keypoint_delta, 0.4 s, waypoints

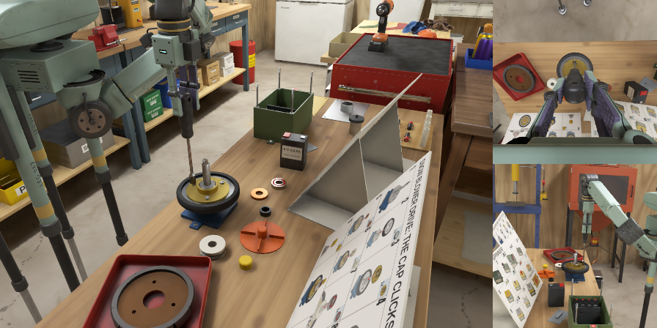R -140 290 720, 0 100 1, 47 0 88, 31. Base. Camera 570, -1 53 85, 100 2 0

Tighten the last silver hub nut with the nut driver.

R501499502485500530516500469 B500500500
